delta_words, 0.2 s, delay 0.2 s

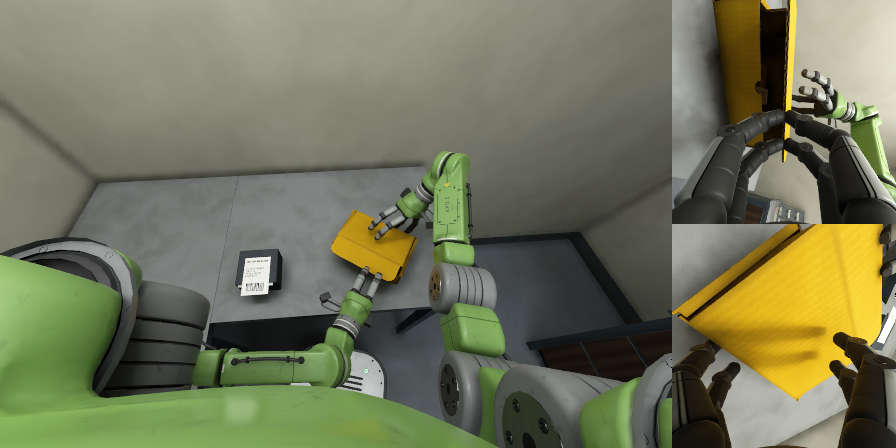R 166 656 387, -48 85 -21, -76 -53 -37, 124, tips 16 -76 143, 18 63 147, -18 64 147, -18 -63 147. L 98 635 233, 45 25 86, 12 -97 22, 0, tips 18 7 146, 18 -7 146, -18 -7 145, -18 6 145. Base. Head 10 58. Camera 758, 0 85 53, 100 0 0

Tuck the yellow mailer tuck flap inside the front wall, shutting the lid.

R left 3 down 3 near 3 tipnear 1 cw 1 tipleft 1 close 25t504526505i500500500m500500500r500501500 L right 13 down 22 away 22 tipaway 2 tipright 1t500493497i500511495m500512495r500488495 B500500500 E499500
